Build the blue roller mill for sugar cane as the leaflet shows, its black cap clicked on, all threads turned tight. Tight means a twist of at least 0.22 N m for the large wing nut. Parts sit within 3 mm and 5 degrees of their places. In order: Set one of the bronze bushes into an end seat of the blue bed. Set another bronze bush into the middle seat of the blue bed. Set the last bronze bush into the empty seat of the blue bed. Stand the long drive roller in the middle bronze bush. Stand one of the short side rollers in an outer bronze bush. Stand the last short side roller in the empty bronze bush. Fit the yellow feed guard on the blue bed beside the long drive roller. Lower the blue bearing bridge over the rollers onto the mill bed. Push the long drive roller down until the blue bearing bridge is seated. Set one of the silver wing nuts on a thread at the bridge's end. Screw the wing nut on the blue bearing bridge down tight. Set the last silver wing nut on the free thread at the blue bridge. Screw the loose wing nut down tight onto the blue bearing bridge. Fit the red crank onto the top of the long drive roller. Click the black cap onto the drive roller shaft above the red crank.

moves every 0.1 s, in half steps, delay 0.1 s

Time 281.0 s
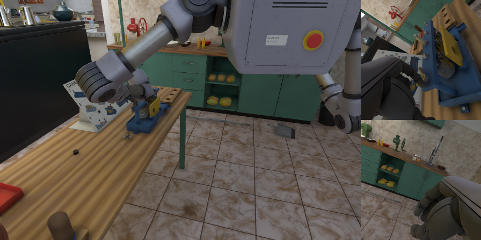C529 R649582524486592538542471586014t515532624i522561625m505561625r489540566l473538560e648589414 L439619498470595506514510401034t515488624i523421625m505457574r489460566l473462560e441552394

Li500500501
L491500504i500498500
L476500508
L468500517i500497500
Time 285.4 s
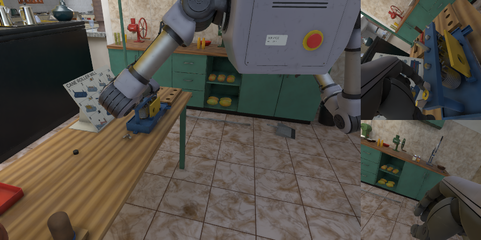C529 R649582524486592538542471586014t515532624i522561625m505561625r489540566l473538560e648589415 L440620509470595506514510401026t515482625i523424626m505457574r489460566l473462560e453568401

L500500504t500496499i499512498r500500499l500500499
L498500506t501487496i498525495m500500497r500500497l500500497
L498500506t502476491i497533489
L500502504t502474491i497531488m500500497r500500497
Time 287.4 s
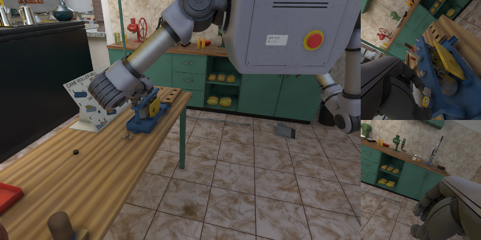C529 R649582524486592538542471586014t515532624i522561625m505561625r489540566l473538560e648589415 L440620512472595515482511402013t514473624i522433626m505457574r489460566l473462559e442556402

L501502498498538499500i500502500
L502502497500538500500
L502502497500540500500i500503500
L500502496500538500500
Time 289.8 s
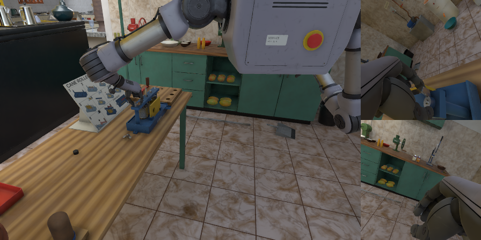C529 R649582524486592538542471586014t515532624i522561625m505561625r489540566l473538560e648589415 L440620513502595532404510475013t517472625i522434626m505456564r488458556l472460551e434547422

L499500497500486500500t498495498i499506498m500500503r500500503l500501502
L499500497500476500500t498502499i500500499m500500506r500501505l501502505
L500500496500470500500t497506500i500496500m500499508r500501505l501503506
L501500498500474500500i500495500m500500506r500501506l500502506
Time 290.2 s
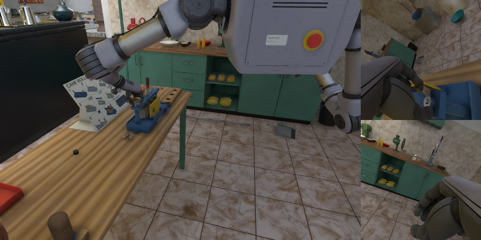C529 R649582524486592538542471586014t515532624i522561625m505561625r489540566l473538560e648589415 L440620513497595532409510460014t516473624i522433625m505456569r488459560l473463555e432542418

L501500498500486500500i500495501m500501505r500501505l500500504
Lt500502500i500497500m500501503r500501504
Li500499500
Li500501500
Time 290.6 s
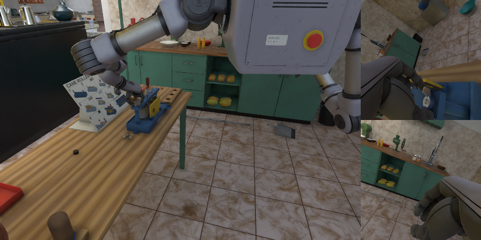C529 R649582524486592538542471586014t515532624i522561625m505561625r489540566l473538560e648589415 L440620513495595531411510455020t515478624i523429626m505456574r489460566l473463559e431540417

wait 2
L500492500
L498472496
L488456485500504500500t500502500i500498500
L470464465502514501500t500506500i501494500
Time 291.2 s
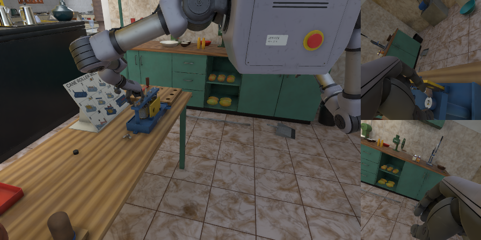C529 R649582524486592538542471586014t515532624i522561625m505561625r489540566l473538560e648589415 L440616512495595532411510455020t515478624i523429626m505456574r489460566l473463559e427530419

L454478445503522502500t500509500i501491500
L444496436505528503500t500511500i501489500
L439514435506530502500t500509500i501491500
L448542448506526502500
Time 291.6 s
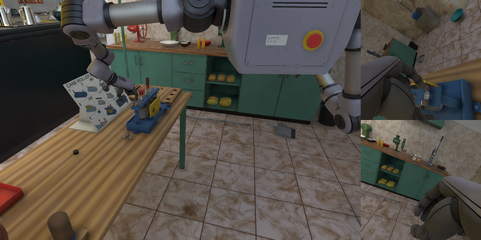C529 R649582524486592538542471586014t515532624i522561625m505561625r489540566l473538560e648589414 L430612502498593536405509470035t515488624i524419626m505456574r489460566l473463559e425515424

L460568465504520500500i500498500
L482588477503518502500
L498598480503520502500
L512598477503520502500
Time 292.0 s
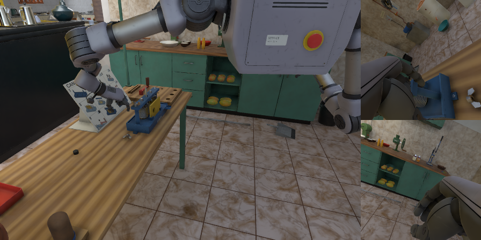C529 R649582523486592538542471586014t515532624i522561625m505561625r489540566l473538560e648589415 L424627494503592539402510486041t515492624i524416626m505456574r489460566l473463559e432542418

L527590477503520502500
L527570479503516502500
L521552485503512502500
L511530490
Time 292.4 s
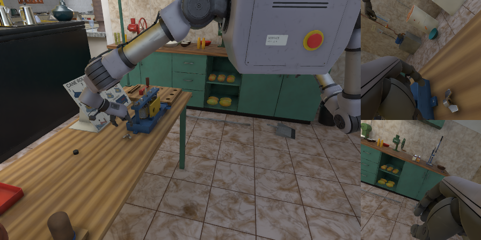C529 R649582524486592538542471586014t515532624i522561625m505561625r489540566l473538560e648589415 L428643490508591541400510499041t515492624i524416626m505456574r489460566l473463559e440556421

L505512496499502502500
hold
hold
L500520504
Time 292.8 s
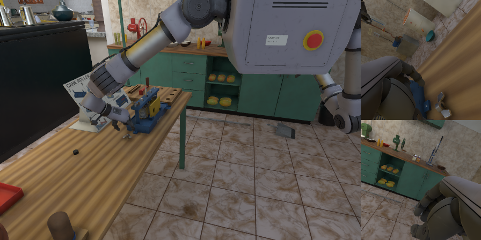C529 R649582524486592538542471586014t515532624i522561625m505561625r489540566l473538560e648589415 L429646489508591541400509501041t515492624i524416626m505456574r489460566l473463559e441557421

L502540508500498500500t500498500i500501500
L506546509t500499500i500500499
L504540505500498500500t501494500i500505500m500500499
L501536503t500499500i500501500m500500501
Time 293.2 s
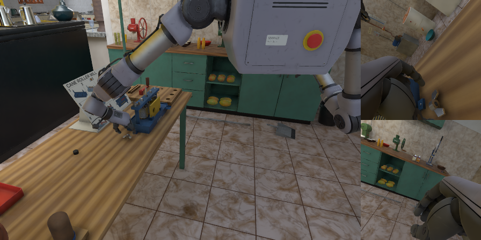C529 R649582524486592538542471586014t515532624i522561625m505561625r489540566l473538560e648589415 L430653490509591541400509500039t515491624i524416625m505456574r489460566l473463559e446564428

L501530503t500499500i500502500m500500501
L501518503t500494500i499508500m500500499r500500499l500500499
Lt500501500i500501500m500500499r500500501l500500501
L499504497t501498500i500503500r500500501l500500501
